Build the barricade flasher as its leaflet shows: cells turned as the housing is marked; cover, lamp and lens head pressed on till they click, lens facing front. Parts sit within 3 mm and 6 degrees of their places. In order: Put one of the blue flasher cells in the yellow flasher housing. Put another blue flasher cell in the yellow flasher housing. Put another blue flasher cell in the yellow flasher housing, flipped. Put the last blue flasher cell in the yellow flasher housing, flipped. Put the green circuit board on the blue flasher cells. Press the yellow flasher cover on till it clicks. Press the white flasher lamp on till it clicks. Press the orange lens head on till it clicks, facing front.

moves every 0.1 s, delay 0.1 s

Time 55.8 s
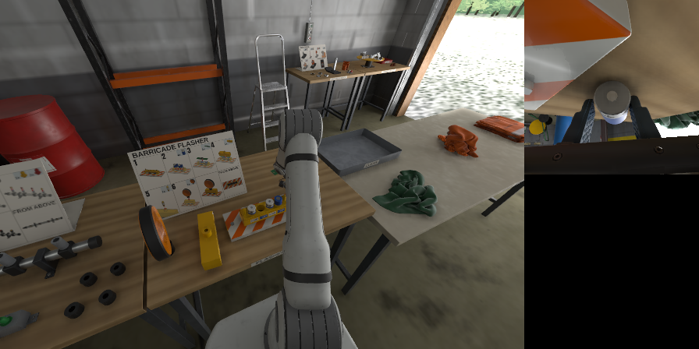C541 R559671397567569472537501593041e519558356

R501499499505500514500
R502499498509500525500
R502499498513500534500
R501499499515500538500
R500498500515500538500
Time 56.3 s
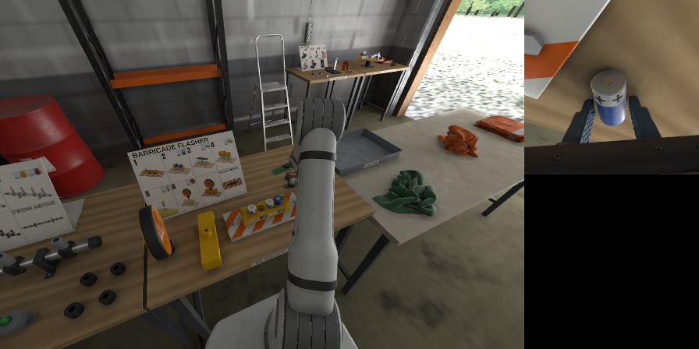C541 R559672396537592483537502593041e527549348

R500499500515500537500
R500499501515501537500
R501499500515501537500
R501499500515500538500
R501498500516500539500
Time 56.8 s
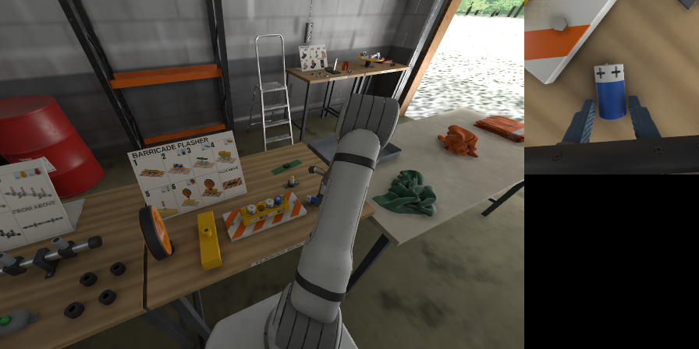C541 R559671396475596508537502593041e545543338

R502497501515500535500
R502497501512500528500
R501499500507500516500
R500500500503500507500
hold
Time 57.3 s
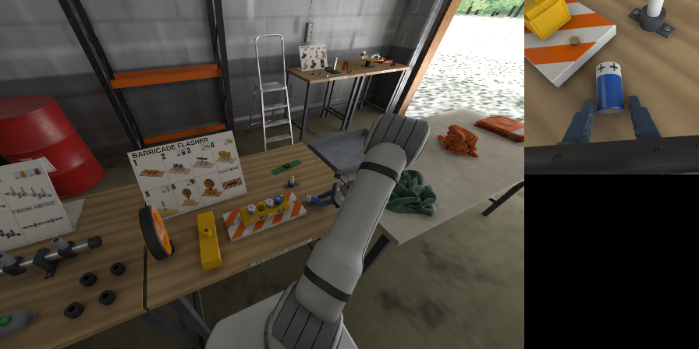C541 R560670396436572525537500593041e564553337

hold
hold
R495503500
R492505501499500500460
R493505502
R497502501500500500500
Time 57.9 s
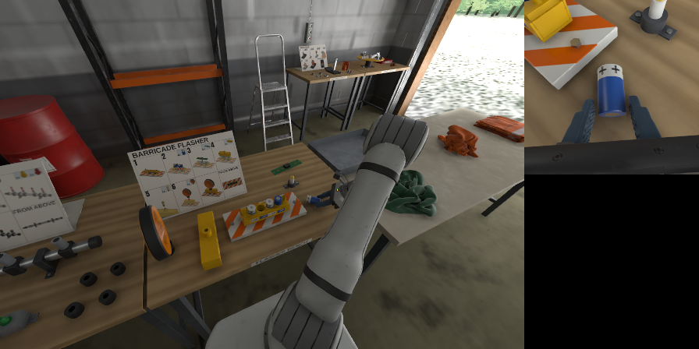C541 R558671397435572525536501593040e564554338

hold
hold
hold
hold
hold
R499485500499499498500
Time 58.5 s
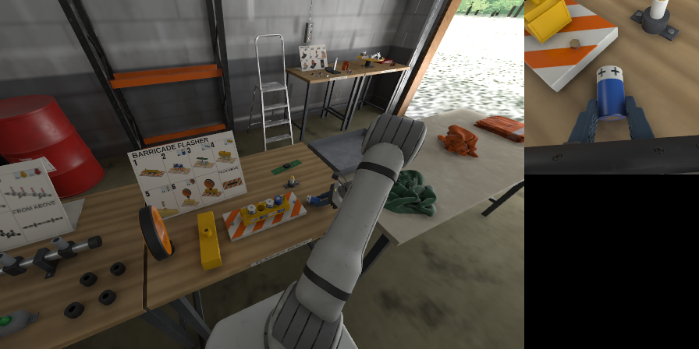C541 R558672397435572525536501593032e564554338

R496470499498497495500
R487453496496494489500
R477446492494491483500
R468444489493488477500
R463448487494486473500
